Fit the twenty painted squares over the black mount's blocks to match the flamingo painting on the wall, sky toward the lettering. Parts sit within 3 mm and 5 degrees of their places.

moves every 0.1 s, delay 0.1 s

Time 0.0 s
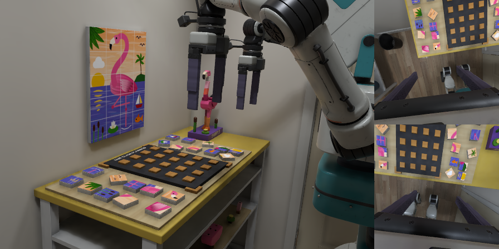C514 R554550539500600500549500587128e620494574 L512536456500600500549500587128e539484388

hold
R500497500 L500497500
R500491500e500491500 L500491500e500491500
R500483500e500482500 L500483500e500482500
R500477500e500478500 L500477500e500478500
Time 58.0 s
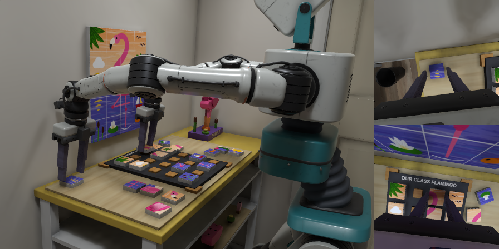C514 R463602560488599507548500588048e542519573 L414603489488599507546500589064e477517436

R501506501 L500510501
R501509500500500501500 L500512501
R500510500 L500512500
R501508501
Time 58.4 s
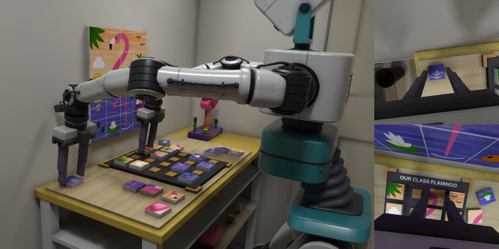C514 R463604561486599507548501588048e543520574 L414606489488599507546500589064e477520437

L499503500
R501508500
R501508500500500499507 L500501500500501500482
hold
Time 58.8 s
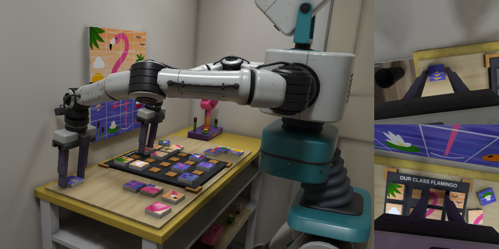C514 R463604561486599507548501588048e543520574 L414608489488599507546500589064e477521437

hold
hold
hold
hold
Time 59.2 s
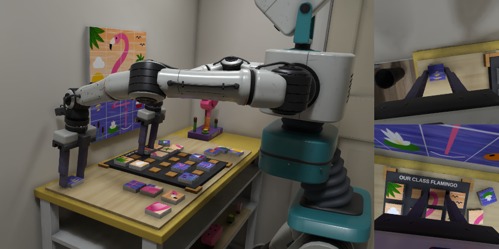C514 R463606561487599506548501588055e543521574 L414608489488599507547500588049e477521437

hold
hold
R500494500 L500494500500500500497
R500484500 L500483500
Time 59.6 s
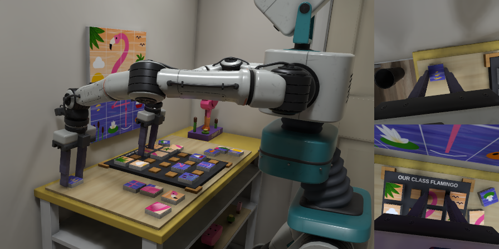C514 R463606561487599507548500588055e543520574 L414608489488599507547500588048e477520436

R501480501500501500500 L502478501500502500500
R503485502500503500500 L506484502500507500500
R504491504500505499509 L510490502500512500500
R505493505500507499500 L513493503500515500500
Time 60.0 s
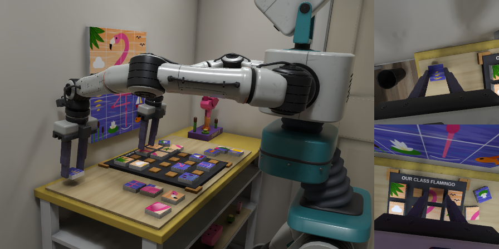C514 R464599561487599507551500586055e544516575 L416600490488599508553500585048e476516433

R506495505500508499500 L515494504500517500500e501490490
R506496505499508499500 L516496504499519500500
R506497505499508499500 L516496503500519499500
R506497505500508499500 L516496503500518499500
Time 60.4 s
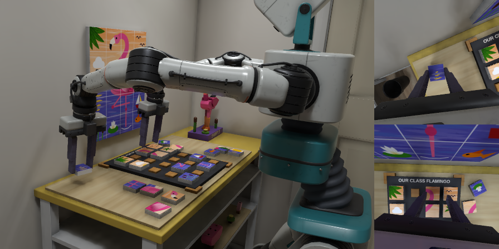C514 R466596564490599508561500580064e545515577 L423598491490599510574501567048e477513428

R506498505500508499500 L516497503500518500500
R506498505499508500500 L516497504500518500500
R506498505499508500500 L516497504500518499500
R506498506499508499500 L516498504500519499500
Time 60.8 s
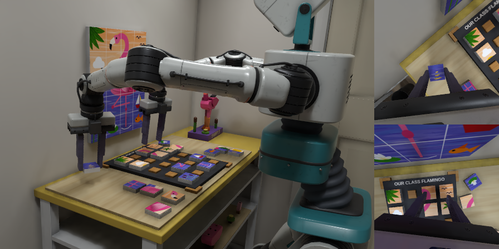C514 R469595566491599508570500571064e547514579 L430596493494599512590500544048e477512425

R506499505499508499500 L515499504500519500500
R506499505500508499500 L515498504500518500500e501495497
R507499505500508499500 L516498504500518500500e501495497
R506499506499509500500 L516498504500518499500
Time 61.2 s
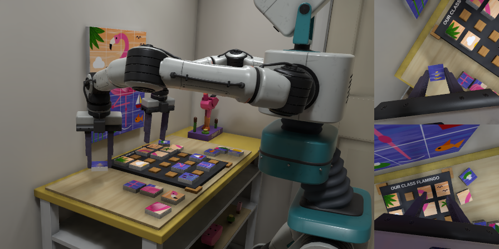C514 R472595568494599508578500562064e548513581 L436595495497599514599500517048e477511423

R506499506499508500500 L516499503500518499500
R506499505499508499500 L516499503500518500500
R506499505499508499500 L516499503500518500500
R506500505499508499500 L516499504500518500500
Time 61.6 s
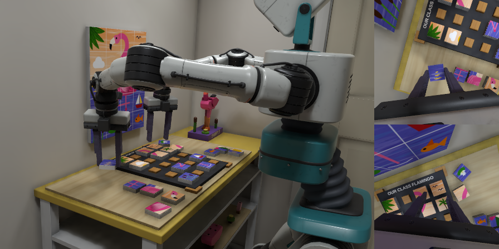C514 R474594571495600508586500551064e550512583 L444595496501599514599500489048e477512422

R506500505500508499500 L516499504500519500500
R506500505500508500500 L515499503500519499500
R507500505499508500500 L516499503500518499500e500498502
R507500506499508499500 L516499505500518500500e500497503
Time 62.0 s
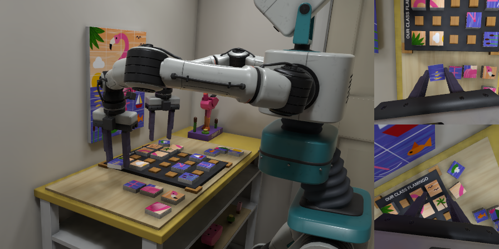C514 R477594573497600507592500540064e551512586 L450594498506599513592500461048e477512422

R506500505499508499500 L515499505500518500500e500499503
R506500505499508500500 L516500503500518500500e500500502
R506500505499508500500 L516500503500518500500e500500502
R506500505499508500500 L516499504500518500500e500499503
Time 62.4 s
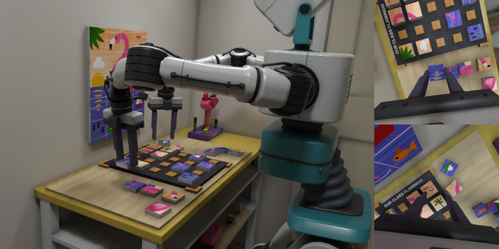C514 R480594575498600506596500528064e553512588 L458594499509599511577500437048e477512423

R506501505499508500500 L515500504500518499500
R506501506499508499500 L516500504500519499500
R506500505499508499500 L516500504500519500500
R506501505500508500500 L515500503500518500500
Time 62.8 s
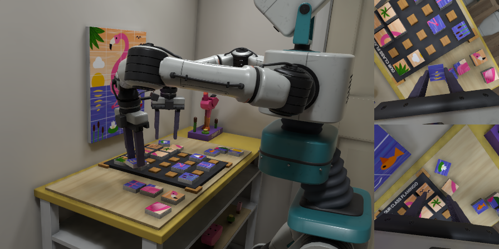C514 R482594577499600505598500518064e555511589 L464594501512599508559500419048e477512425

R506501505500508500500 L516500503500518500500
R506501505499508500500 L516500504500518500500
R506501505499508500500e505496504 L516501504500518500500
R506501505499508500500 L516501504500518500500e500498508
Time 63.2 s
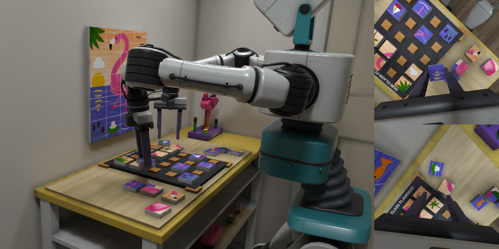C514 R485595580500600504600500504064e558511592 L471594503513599504531500405048e477513428

R506502505499508500500 L515501503500518500500e500498508
R506502505499508500500 L515501504500519499500e500500509
R506503505499508500500 L516502504500518499500
R506502506499508500500 L516502503500518500500
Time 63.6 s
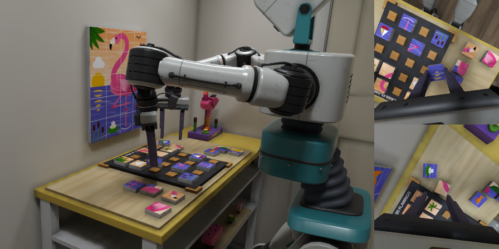C514 R488596582500600503600500491064e560510594 L478595505514599500503500400048e477512432

R507503505499508500500 L516502503500518500500
R506503505499508500500 L516502504500518500500
R506504505499508500500 L515503504500519500500
R506505505499508500500 L515504504500519500500e501499510
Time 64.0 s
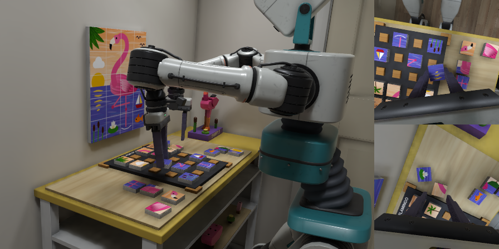C514 R490597585500600501598500479064e563511596 L485596506514599496475500403048e477513436

R506506505499507500500 L514505503500516500500
R504507504499506500500 L512506503500512500500
R503509502500504500500 L508509502500508500500
R501512501 L503512501
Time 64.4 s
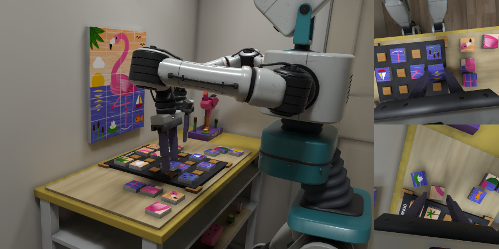C514 R493600586500600500595500469064e564512598 L491598508512599493454499411048e477514440

R500510500 L500510500
hold
R500501500
hold
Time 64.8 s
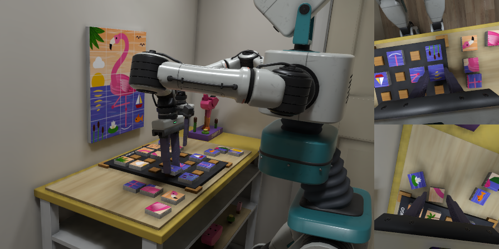C514 R493603587500600500595500468064e564513598 L491601508512599493452500412048e477516440

hold
R500505500 L499503500501501500496
R500510500 L498506501501501499508
R500512500 L498509501
R499512500 L500510501500500500500
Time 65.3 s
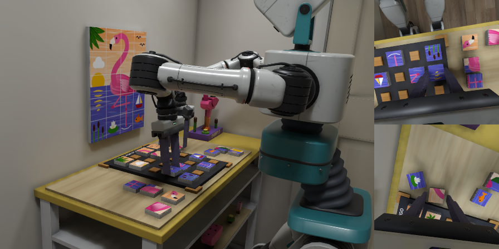C514 R493606586500600500595500468064e563515598 L491603508513599494452501412048e477517440

R500508500 L500508499
hold
hold
R499500500499500501482 L500507499500500500510
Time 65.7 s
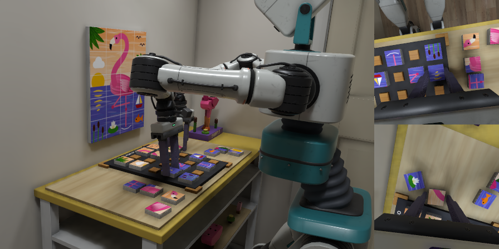C514 R493609586500600500595500468064e563516597 L491604508513599494452501412048e477517440

L500507499500500500507
R500499500500500500500
hold
R500498500 L500497500
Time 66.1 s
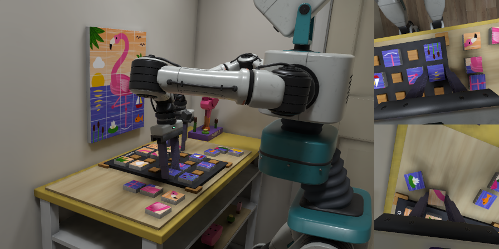C514 R493609586499600500595500468049e563516598 L491606508513599494452500412058e477518440

R500489500 L500489501
R499478498500500500497 L499480499
R495476489500501500500 L497478493500500501500e500485491
R489480478500502500500 L494482487501500502509
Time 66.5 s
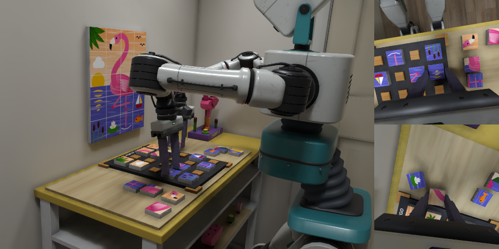C514 R493604586499600500595500469049e564514598 L491601508512599494452501412055e477516439

R484485468500503499500 L491487482501500502500
R481488461500505499500 L489491477501500502500
R480492458500505500500e475494475 L488495476501500503500
R480494458500504500500 L488498476501500503500
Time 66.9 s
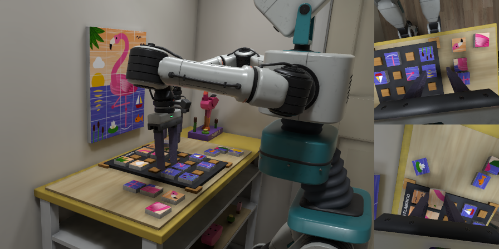C514 R485596571500600499593500463048e554510588 L486594499509600496452500412064e477511426

R480496458500504500500 L488500476501500503500
R479499458500505500500 L488502475501500503500
R479502458500505501500 L488505475501500503500e505498472
R480505459500504501500 L489508476501500503500
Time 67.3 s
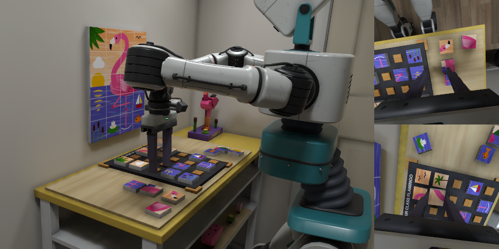C514 R477595554501600500590499457048e546511578 L482594489504600498452500412064e478511417

R484509466500503500500 L491511481501500502500
R488513475500503500500 L493515486501500502500
R493515487 L496516492
R498513496 L499513498
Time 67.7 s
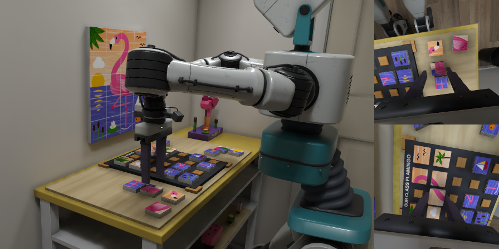C514 R470599538501600500588499452048e538517564 L478600480500600500452500412064e480514407

R500507500 L500508500
hold
hold
hold
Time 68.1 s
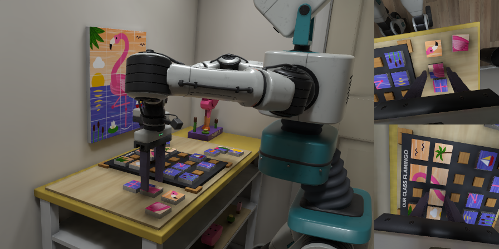C514 R470602538500600500588500452048e538518564 L477603480500600500452500412064e480515408

R499504500498500502496 L500504500
R499508500497500503508 L499509501
R500511500 L499512501500499500500
R500510500499500500500 L500512500
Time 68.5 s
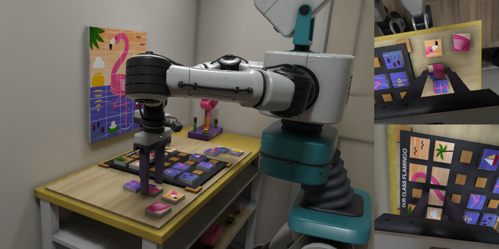C514 R470604538498600497588501452048e539519566 L477606480500600500453500412064e480516409

R500509500 L500508499
hold
hold
R500507500500500500510 L500500500500500500482
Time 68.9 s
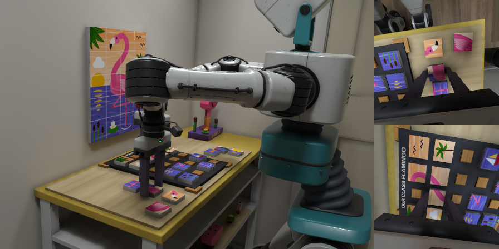C514 R470605538498600497588501452049e539519566 L477608480500600500453500412064e479517409

R500506500500500499507
hold
hold
hold
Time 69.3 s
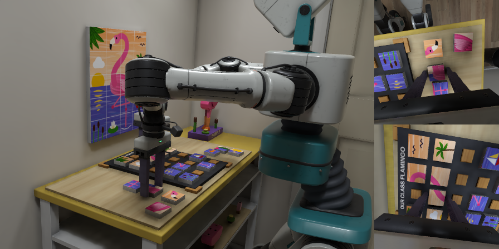C514 R470606538498600497588500452059e539520565 L477608480500600500453500412050e480517409

hold
R500500500 L500499500
R500491500 L500489500
R501481500 L500479501500500500497
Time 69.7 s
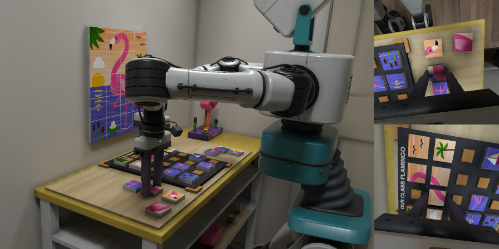C514 R470606538498600497588500452056e539520565 L477607480500600500453500412048e480517409

R505481502500502500500 L500480503500496500500
R509488505500505500508 L501487506500490500500e499493505
R513493507500507500500 L501492508500486500500e498494509
R516494509500509500500 L501494509500483500500e498495509
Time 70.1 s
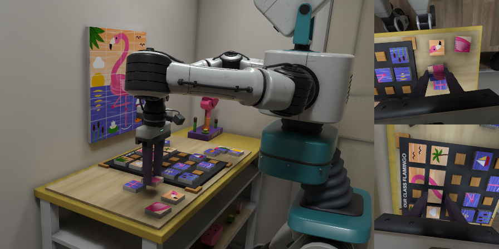C514 R473599540498600497584500446056e542513571 L477600482500600500465500406048e479513410

R518495509500510500500 L502496510500482500500e498497510
R518496509500510500500 L502496510500482500500e498498510
R518497509500510499500 L501496510500482500500e498498510
R518497509500510499500 L501497510500482500500e498499511
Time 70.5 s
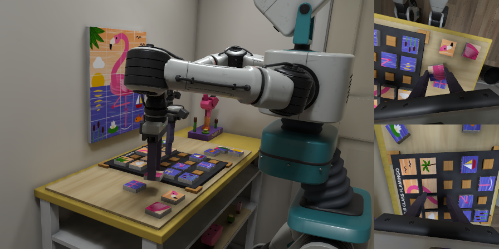C514 R480597543497600498576501435064e546510578 L478598486500600500488500401048e479512413

R518498509500509499500 L501497511500482500500e498499511
R517498509500509499500 L502497511500482500500e498499510
R518498509500510499500 L502497510500481500500e499496509
R518498509500510499500e512491511 L502498509500482500500
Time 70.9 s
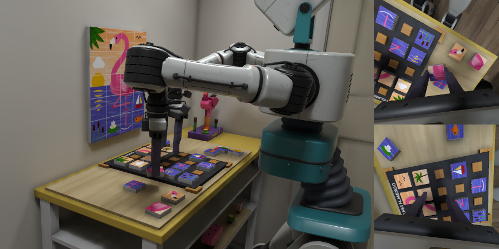C514 R489596548497600498564500423064e553506585 L479596491500600500521500402048e478511419

R518498509500509499500 L501498510500482500500
R517498508500509500500 L501498511501482500500
R518500509500510500500 L501498510500482500500
R518499509500510499500 L502498510500482500500
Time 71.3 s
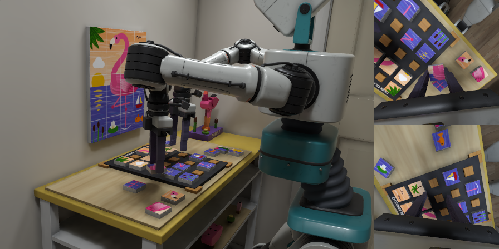C514 R497595552497600499552500415064e558502591 L479596496500600500547500412048e477510423

R518499509500510499500 L502499510500482500500
R518499509500509499500 L501499510500482500500
R517499509500509500500 L501499510500482500500
R517499508500510500500 L502499510500482500500
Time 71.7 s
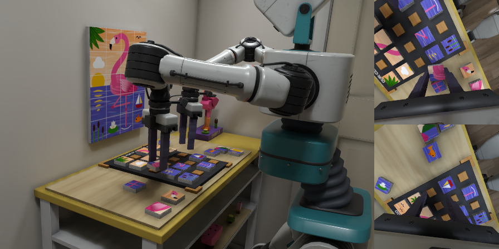C514 R504595555498600499541500409064e563501594 L480595500500600500567500426048e477511426

R518500508500510499500 L502499510500482500500
R518500509500509499500 L501499510500482500500e501495512
R517499510500509499500 L501499511500482500500e501494511
R518500509500510499500 L501498511501482501500e501497510
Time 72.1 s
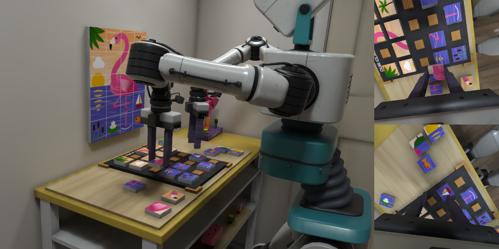C514 R512595560498600499525500403064e571499600 L481595505500600500587500450048e477509432

R518500509500510499500e514494506 L502499510501481500500
R518500509500510499500 L502500510500481500500
R517500509500510500500 L502500510500482500500
R518501509500509500500 L501500510500482500500
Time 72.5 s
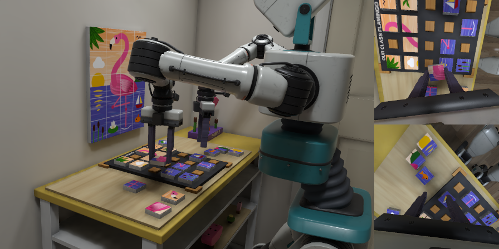C514 R520595564498600499510499400064e579497603 L481594509500600500597500477048e478509436

R518500509501509499500 L501500510500482500500
R518500509500510499500 L502500510500482500500
R518501509500510499500e518506509 L501500511500482500500
R518501509500509499500e519510510 L501500511500482500500
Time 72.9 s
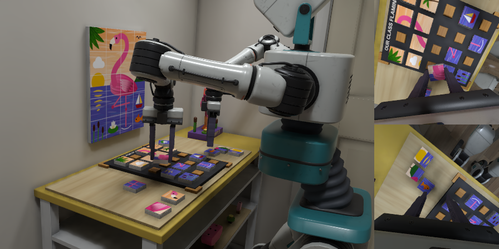C514 R528595568499600500495500400064e587498607 L482594514500600500600500505048e478509441

R517501508500509500500e519508508 L502500510501482500500
R517501509500510500500e520506507 L502501509501482500500
R518501509500510499500e520510507 L501500510500482500500
R518502509500510499500e521512507 L501501511500482500500
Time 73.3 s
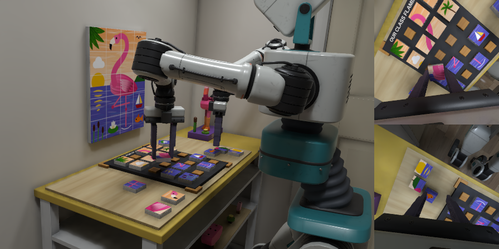C514 R536595572499600500480500402064e596502610 L483594518500600500594500533048e479509445

R517502509500510500500e523509506 L501501510500482500500
R518502509500509500500 L502501510500482500500
R518502509500509499500 L502501510500482500500
R517502509500510499500e521510503 L502502510500482500500
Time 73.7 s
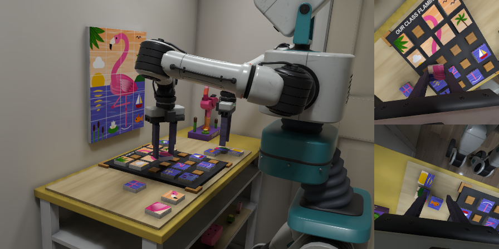C514 R544596576499600500466499406064e606505612 L483595523500600500581500558048e480509450

R517502508500510500500e524514503 L501503510500482500500
R518504509500509500500e522513501 L501503510500482500500
R518505509500509499500 L501503510500482500500
R517505509500509499500 L502505510501483500500
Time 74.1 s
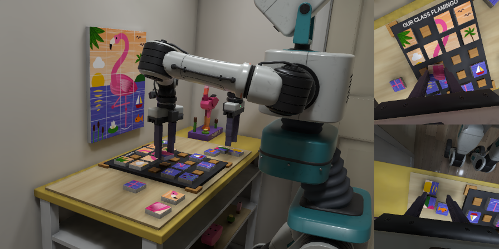C514 R552598580500600500452499412064e616510613 L484596528500600500562500578048e481510455

R514506507500508500500 L501506508501485500500
R511508505500506500500 L501507506500489500500
R506511503e505509500 L500510504500494500500e502503506
R502512501e499508501 L500512501e502501504
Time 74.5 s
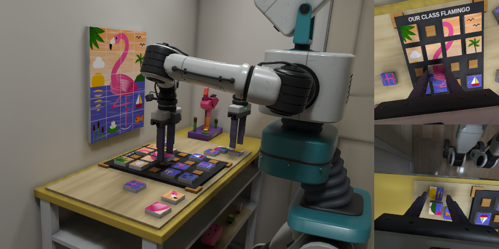C514 R556601582500600499445499417064e623514613 L484600530500600500548500588048e482512458

R500507500e498504501 L500508500e501501501
R500502500 Le500501501
hold
hold
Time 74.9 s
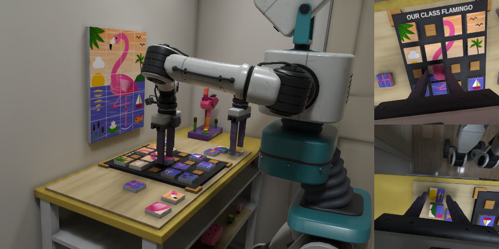C514 R556603582500600500445499417064e622515613 L484602530500600500548500588048e482512458

R499505500500501500500 L501503500
R499510500 L501506500500501501500
R500512500501500499500 L500509500
R500512500 L500509500
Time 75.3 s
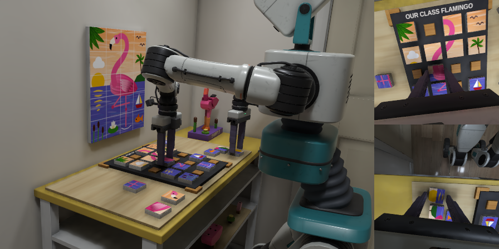C514 R556606582500600500444500417064e621516613 L484603530499600500548500588048e482512459

L500508500
R500503500
hold
R500500501500500500483 L501507500500500499507
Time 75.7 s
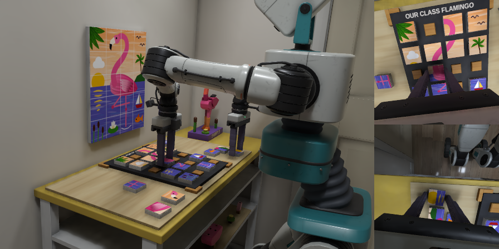C514 R556609582500600501444501417064e619516614 L484604530499600500548500588048e482513459

R499500501
L501507500500500500500
hold
hold
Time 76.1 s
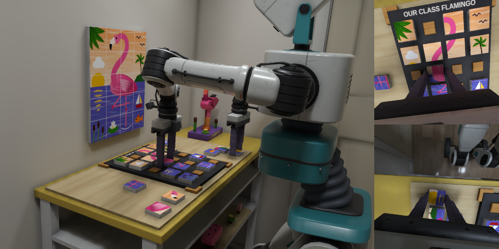C514 R556609582501600500444501417049e620516614 L484606530499600500548500588055e482514459

hold
R500494500500500500497 L499494500
R500483500 L499484500
R496478496500498500500 L500479496
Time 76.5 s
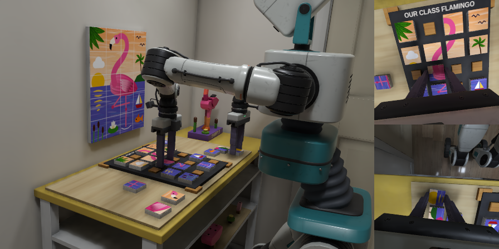C514 R556605583500600501444501417048e621516613 L484603530499600500548500588055e482512459

R489482490500493500500 L500483488
R480487484500488500500 L500489481499501499509
R474491479499485500500 L500492475499501498500
R471493476499483500500 L500493471499501498500
